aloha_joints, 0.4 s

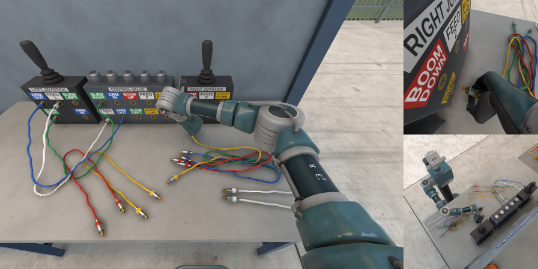R joints 83 6 -93 71 -119 96 -5, 639 53 27, 45 27 -85, -12 -93 -36, 0, tips 16 42 105, 20 50 107, 6 46 62, -10 43 56, -22 42 51. Torso joints 661. Base. Head 0 47. Camera 134 -1 522, 68 0 -73, 0 -100 0
[1.449, 0.101, -1.617, 1.236, -2.082, 1.676, -0.093, 0.00, 0.016, 0.042, 0.105, 0.020, 0.050, 0.107, 0.006, 0.046, 0.062, -0.010, 0.043, 0.056, -0.022, 0.042, 0.051, 0.661, 0.000, 0.000, 0.000, 0.000, 0.821]

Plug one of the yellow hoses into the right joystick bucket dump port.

[1.474, 0.135, -1.677, 1.382, -2.127, 1.679, -0.167, 0.00, 0.021, 0.062, 0.092, 0.024, 0.032, 0.093, 0.006, 0.045, 0.062, -0.010, 0.043, 0.055, -0.022, 0.042, 0.051, 0.661, 0.000, 0.000, 0.000, -0.001, 0.821]
